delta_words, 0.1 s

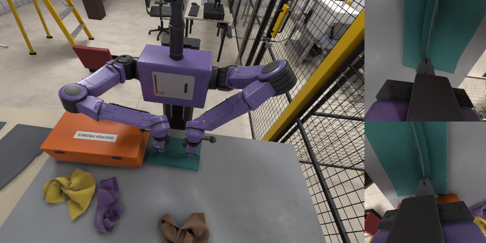R -71 757 418, 0 100 0, -15 0 -99, 2. L 77 757 396, 0 100 0, 15 0 99, 2. Base. Camera 1657, 4 78 62, 100 -4 0

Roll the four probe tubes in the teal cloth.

R right 2 down 11 away 14 tipaway 0 close 1 L right 2 down 11 away 14 tipaway 0 close 2 B500500500
